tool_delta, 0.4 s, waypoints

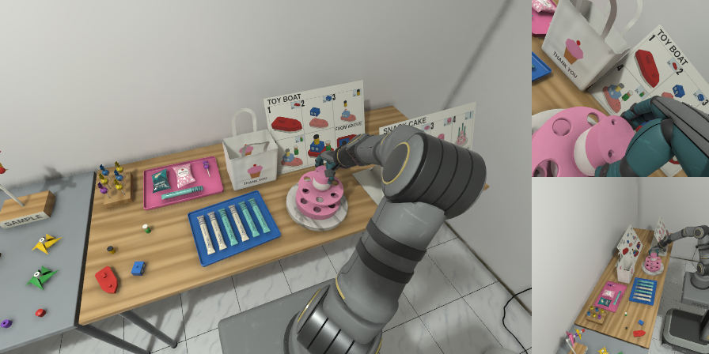R 186 608 553, 0 100 -1, -35 1 94, 50, tips 10 7 104, 18 71 105, 3 69 105. Base. Camera 775, 0 75 66, 100 0 0

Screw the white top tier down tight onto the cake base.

R502500500499501569485t505526496i499484498m501494499 B500500500
